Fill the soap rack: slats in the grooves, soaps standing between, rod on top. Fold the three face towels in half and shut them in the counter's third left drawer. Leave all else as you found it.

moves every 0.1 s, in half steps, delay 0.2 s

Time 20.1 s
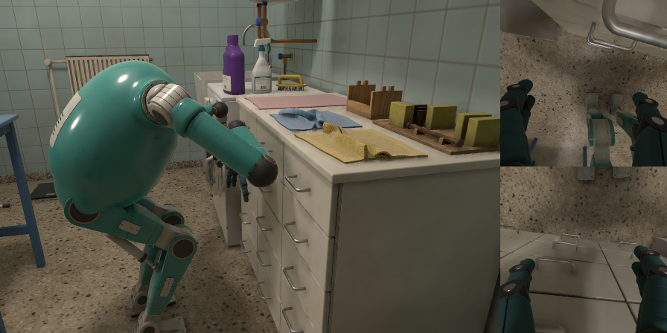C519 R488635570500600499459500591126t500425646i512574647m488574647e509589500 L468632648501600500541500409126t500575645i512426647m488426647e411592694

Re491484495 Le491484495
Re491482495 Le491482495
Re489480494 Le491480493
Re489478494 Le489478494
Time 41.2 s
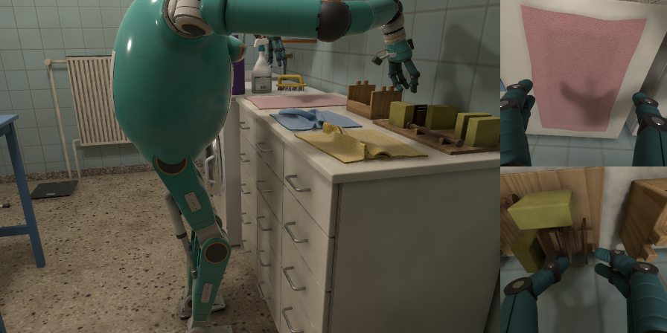C519 R623538541538592509478500598029t500475646i512521647m488521647e548491484 L528523649514599504474500596126t500575645i512426647m488426647e462476693

Rt500511498i500494498m500494498
Rt500500502i500504501m500504501
Rt500500501i500503501m500503501
R500502500
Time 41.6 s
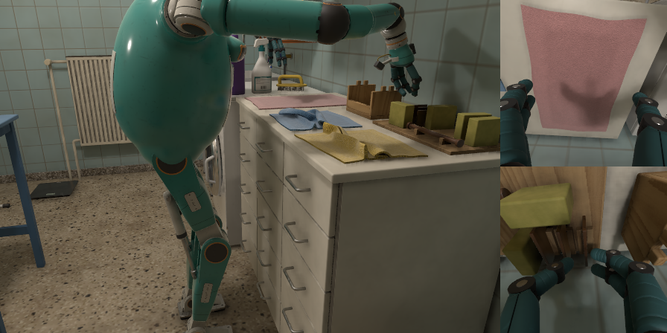C519 R624540542538592508478500598019t500481644i512516646m488516646e549492485 L528523649514599504474500596126t500575645i512426647m488426647e462476693

R504512501
R507526505
R509532507
R509530507
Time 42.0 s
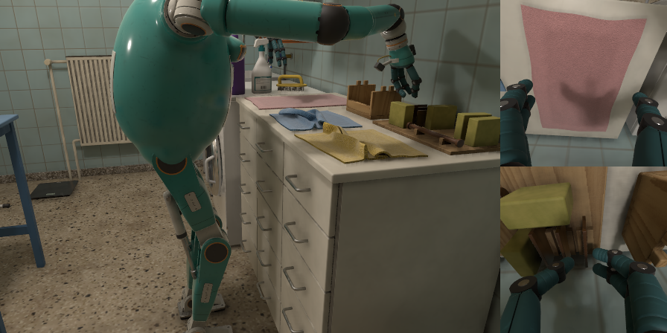C519 R625542542538592508478500598024t500479645i512520647m488520647e549492485 L528523649514599504474500596126t500575645i512426647m488426647e462476693

R507524505
R504520503
R502516500
R502516500
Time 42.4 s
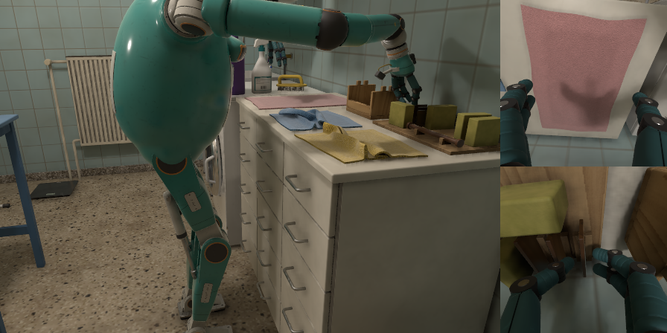C519 R626548543538592508478500598024t500479646i512520647m488520647e549495488 L528523649514599504474500596126t500575645i512426647m488426647e462476693

R502518500
R502518502
hold
R500502500
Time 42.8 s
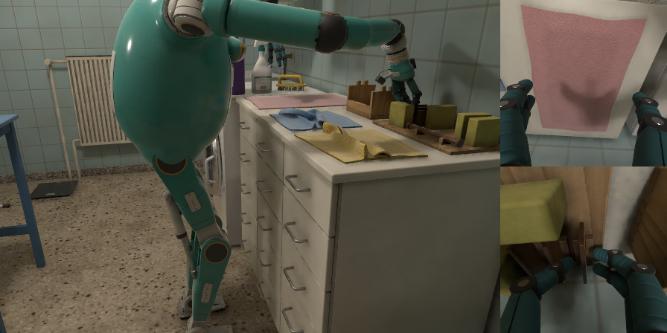C519 R627552543538592508478500598024t500479646i512520647m488520647e548497489 L528523649514599504474500596126t500575645i512426647m488426647e462476693

hold
hold
Rt500504500i500495500m500495500
Rt500505500
Rt500505500i500494500m500494500
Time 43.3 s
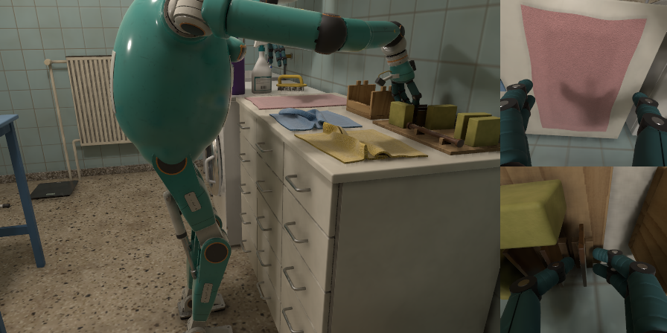C519 R627552543538592508478500598024t500479646i512520647m488520647e548497489 L528523649514599504474500596126t500575645i512426647m488426647e462476693

Rt500505500i500494500m500494500
Rt500505500i500494500m500494500
Rt500505500i500494500m500494500
Rt500505500i500494500m500494500
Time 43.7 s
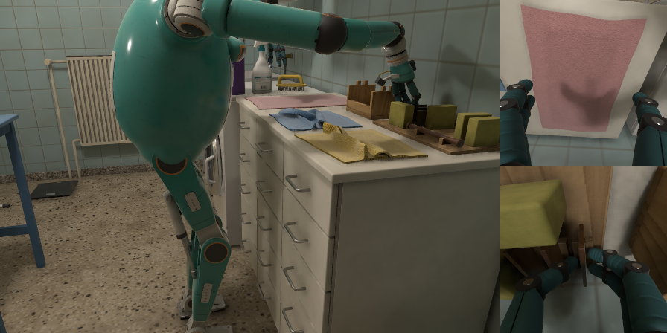C519 R627552543538592508478500598010t500486646i512512647m488512647e548497489 L528523649514599504474500596126t500575645i512426647m488426647e462476693

Rt500505500i500494500m500494500
Rt500502499i500498499m500498499
Rt500507496i500495497m500495497
Rt500512494i500491495m500492495
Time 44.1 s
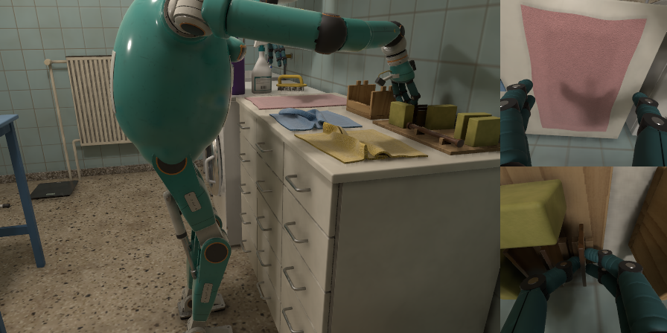C519 R627552543538592509478500598003t500488646i512508648m488508648e548497489 L528523649514599504474500596126t500575645i512426647m488426647e462476693

Rt500513493m500490495
Ri500491496
Rt500512495
hold
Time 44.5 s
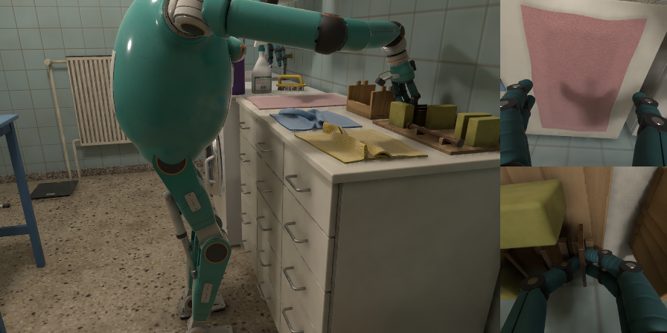C519 R627552543538592508478500598001t500490645i512508646m488508646e548497489 L528523649514599504474500596126t500575645i512426647m488426647e462476693

hold
R500488500
R500474500
R500466500
R498466500
R495458505
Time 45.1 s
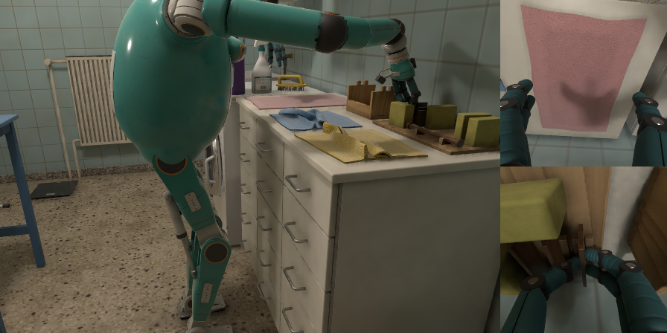C519 R627549543538592509478500598001t500490645i512508646m488508646e549495489 L528523649514599504474500596126t500575645i512426647m488426647e462476693

R489446507
R485442508
R485442508
R487442510
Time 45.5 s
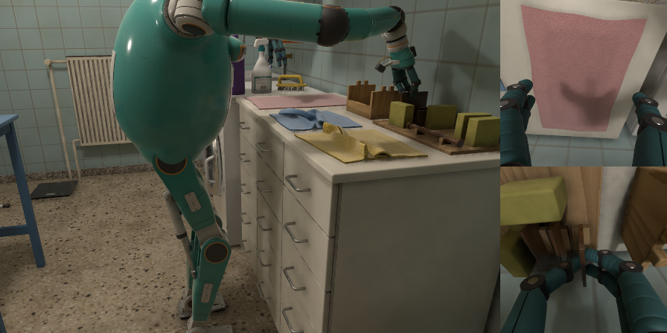C519 R625539544538592508478500598001t500490645i512508646m488508646e549491488 L528523649514599504474500596126t500575645i512426647m488426647e462476693

R485444512
R479460525e503474508
R472476538
R471482546
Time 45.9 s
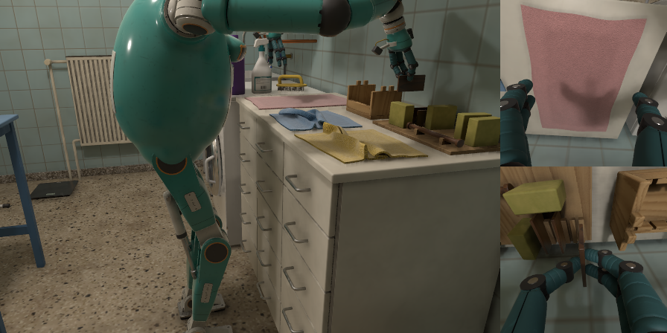C519 R622527547538592509478500598001t500490645i512508646m488508646e550485488 L528523649514599504474500596126t500575645i512426647m488426647e462476693

R470484550
R469490562
R467498577
R468500583
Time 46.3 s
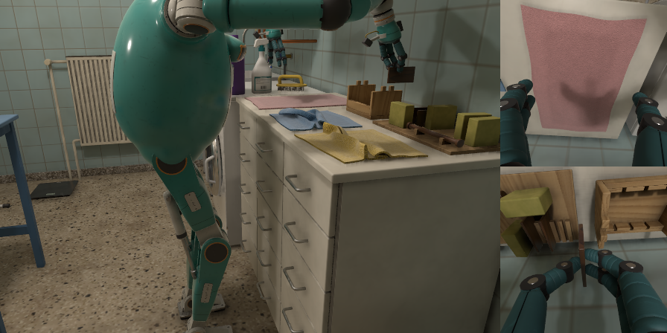C519 R617523555538592508478500598001t500490645i512508646m488508646e550484492 L528523649514599504474500596126t500575645i512426647m488426647e462476693

R470502580
R476510563
R481522545
R486530534
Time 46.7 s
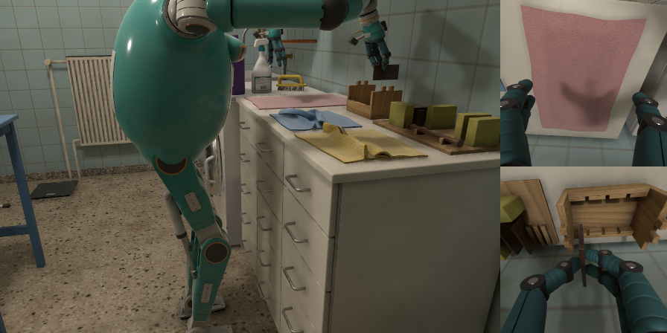C519 R609523574538592508478500598001t500490645i512508646m488508646e551484506 L528523649514599504474500596126t500575645i512426647m488426647e462476693

R488532530
R493532521
R497532508
R498534502
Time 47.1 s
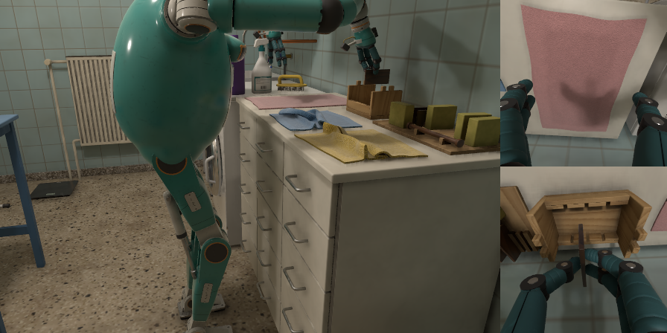C519 R607529581538592508478500598001t500490645i512508646m488508646e550486511 L528523649514599504474500596126t500575645i512426647m488426647e462476693

R500536500
R500536500
R500532500
R500520500
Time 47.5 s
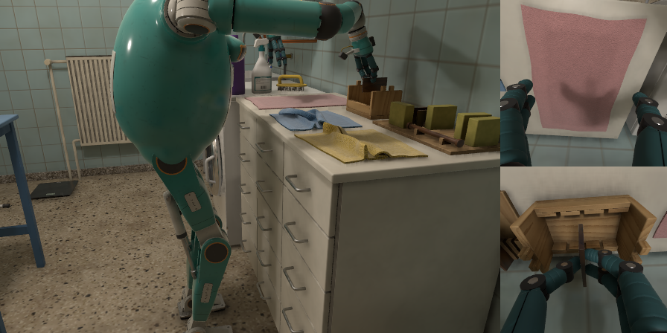C519 R606536582538592508478500598001t500490645i512508646m488508646e550490511 L528523649514599504474500596126t500575645i512426647m488426647e462476693

hold
hold
R500506500502498500500
R500512500e501500492
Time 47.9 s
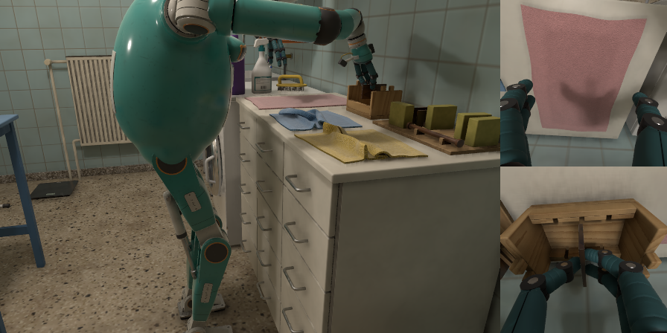C519 R606541582538592508478500598001t500490645i512508646m488508646e550493511 L528523649514599504474500596126t500575645i512426647m488426647e462476693

R500514500502498502500
R500512500
R498510500
R498504500502500500500
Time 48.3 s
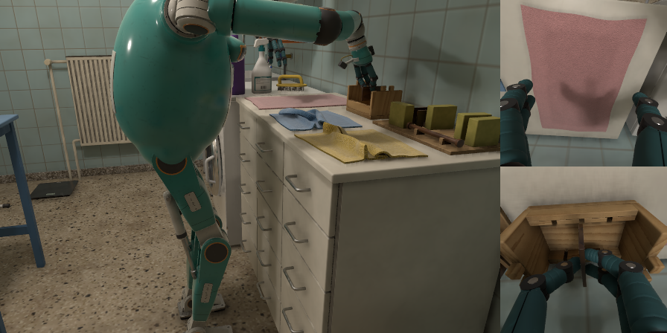C519 R606543582538592510477499597001t500490645i512508646m488508646e550493510 L528523649514599504474500596126t500575645i512426647m488426647e462476693

hold
hold
R500502500
R500506500
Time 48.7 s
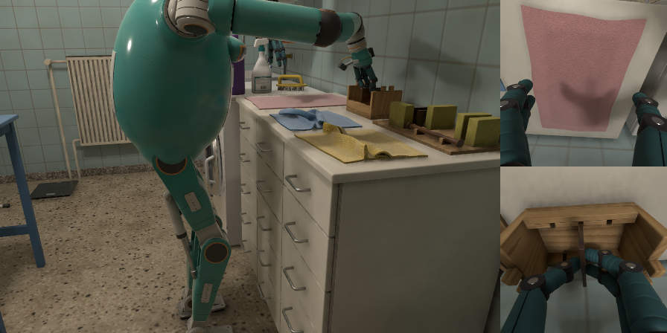C519 R606544582538592511477498597001t500490645i512508646m488508646e550494509 L528523649514599504474500596126t500575645i512426647m488426647e462476693

R500508500
R500508500
R500506500
R500506500
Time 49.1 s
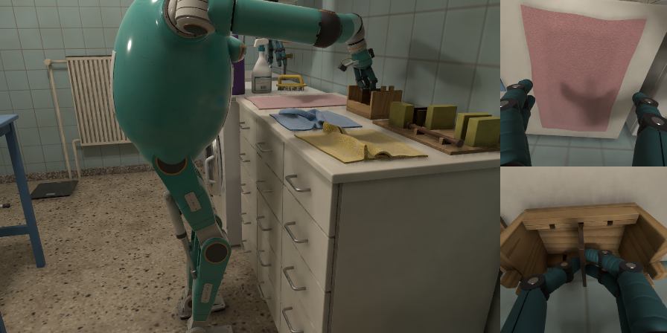C519 R606545582538592511477498597001t500490645i512508646m488508646e550494509 L528523649514599504474500596126t500575645i512426647m488426647e462476693

R500504500
hold
hold
R500504500
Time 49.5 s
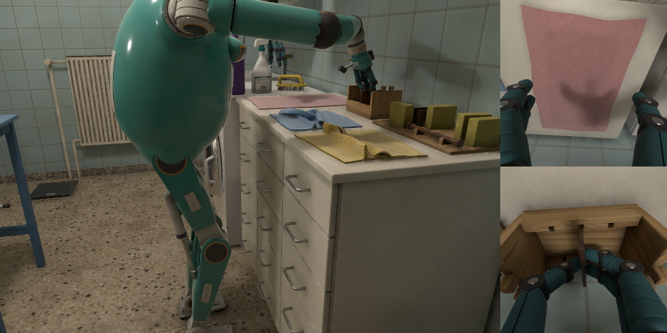C519 R606546582538592511477498597001t500490645i512508646m488508646e549495509 L528523649514599504474500596126t500575645i512426647m488426647e462476693

R500508500
R500512500
R500510500
R500510500
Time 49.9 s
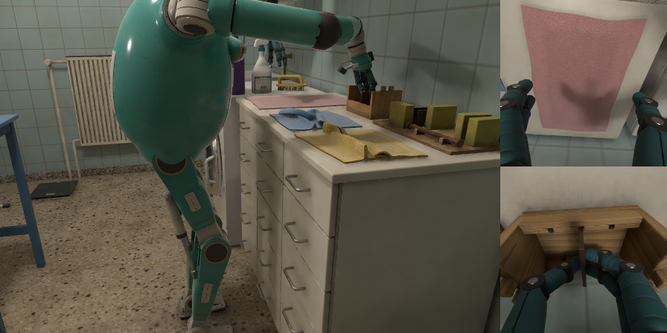C519 R606547582538592511477498597001t500490645i512508646m488508646e549495510 L528523649514599504474500596126t500575645i512426647m488426647e462476693

R500510500
R500510500
R500510500
R500512500
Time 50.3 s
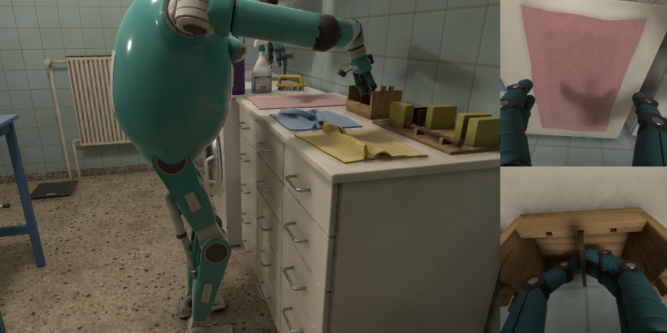C519 R606550582538592511477498597001t500490645i512508646m488508646e549497510 L528523649514599504474500596126t500575645i512426647m488426647e462476693

R500510500
R500506500
hold
hold
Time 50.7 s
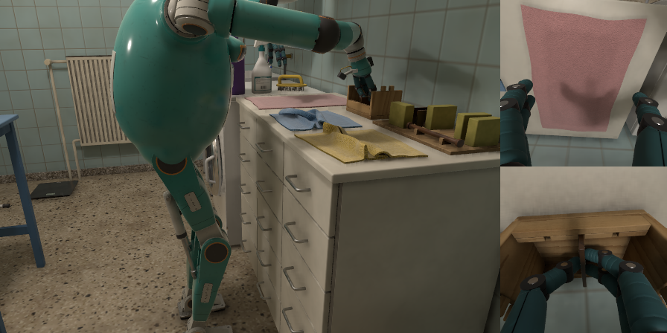C519 R606551582538592511477498597001t500490645i512508646m488508646e549498510 L528523649514599504474500596126t500575645i512426647m488426647e462476693

Rt500506497i500495498m500495498
Rt500499500i500499500m500499500
Rt500498500i500502500m500502500
Rt500498500i500503500m500503500
Rt500497500i500504500m500504500
Rt500492500i500509500m500509500
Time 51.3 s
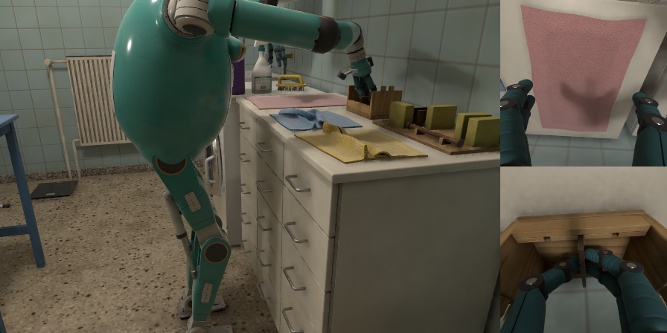C519 R606552582538592511477498597005t500488645i512509647m488509647e549498510 L528523649514599504474500596126t500575645i512426647m488426647e462476693

Rt500493500
hold
hold
Ri500502500
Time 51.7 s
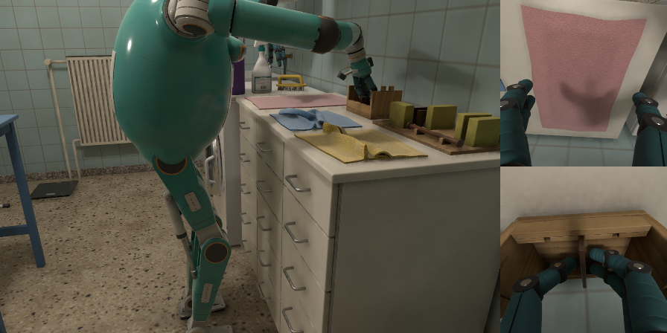C519 R606552582538592511477498597020t500480645i512517647m488517646e549498510 L528523649514599504474500596126t500575645i512426647m488426647e462476693

Ri500501500m500501500
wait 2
R500478500
R500458500
R500446500
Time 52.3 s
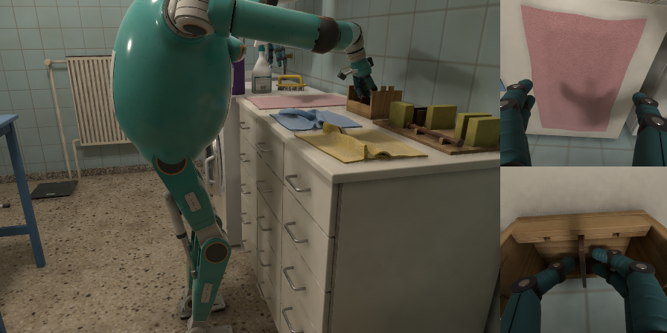C519 R606552582538592511477498597022t500480645i512519647m488519647e549498510 L528523649514599504474500596126t500575645i512426647m488426647e462476693

R501448496
R508438483
R514434466
R522454447498500500500
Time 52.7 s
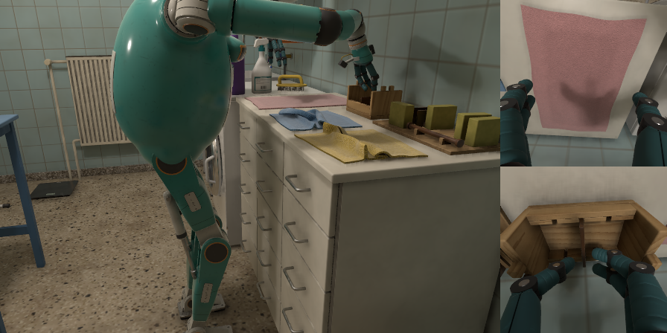C519 R606538580538592511477498597022t500480645i512519647m488519647e550491508 L528523649514599504474500596126t500575645i512426647m488426647e462476693

R524484437498500500500
R526496430498502500500
R526496430
R526494430498500500500
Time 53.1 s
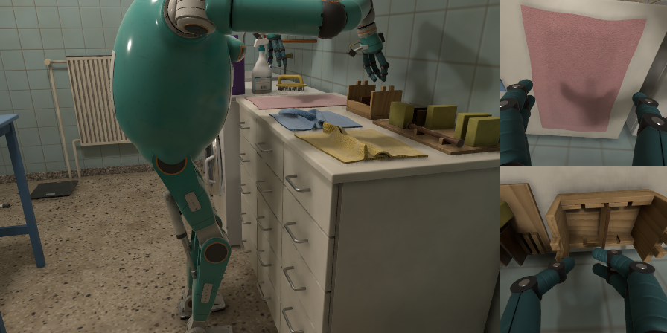C519 R611532570538592510477499597022t500480645i512519647m488519647e551489502 L528523649514599504474500596126t500575645i512426647m488426647e462476693

R526498430e496492452
R531504424498502498500
R534512417
R538516413500500500500
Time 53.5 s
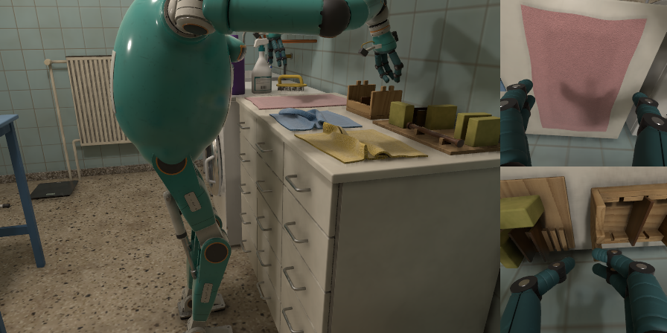C519 R617532552538592509478500598022t500480645i512519647m488519647e550488489 L528523649514599504474500596126t500575645i512426647m488426647e462476693

R536518417
R525528442
R514540470
R510546483
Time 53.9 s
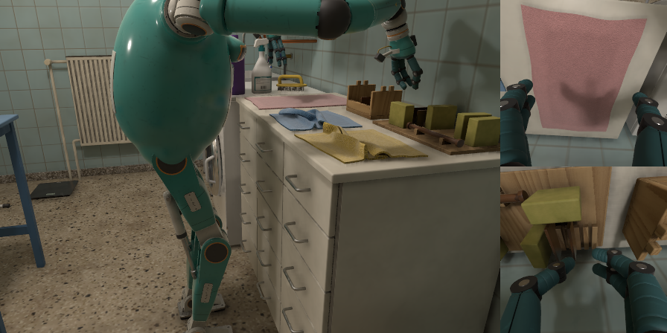C519 R623535536538592509478500598022t500480645i512519647m488519647e548489481 L528523649514599504474500596126t500575645i512426647m488426647e462476693

R508542487
R505528491
hold
hold
